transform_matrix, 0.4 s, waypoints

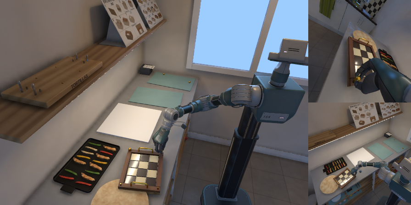R 144 -571 70, 1 0 -100, 85 -53 1, 10, tips 15 34 125, 24 59 126, 6 59 125, -10 42 56, -22 42 51. Base. Camera 1101 -569 1009, -84 -5 -53, -8 100 3
matrix: 0.526 0.851 0.008 0.144 0.851 -0.526 0.003 -0.571 0.007 0.005 -1.000 0.070; gripper: 0.010; thumb: 0.015 0.034 0.125; index: 0.024 0.059 0.126; middle: 0.006 0.059 0.125; ring: -0.010 0.042 0.056; little: -0.022 0.042 0.051
base: 0.000 0.000 0.000

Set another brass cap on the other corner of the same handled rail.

matrix: 0.531 0.847 0.010 0.144 0.847 -0.531 0.001 -0.569 0.006 0.008 -1.000 0.068; gripper: 0.000; thumb: 0.016 0.045 0.121; index: 0.022 0.051 0.123; middle: 0.006 0.054 0.123; ring: -0.010 0.043 0.056; little: -0.021 0.041 0.051
base: 0.000 0.000 -0.001
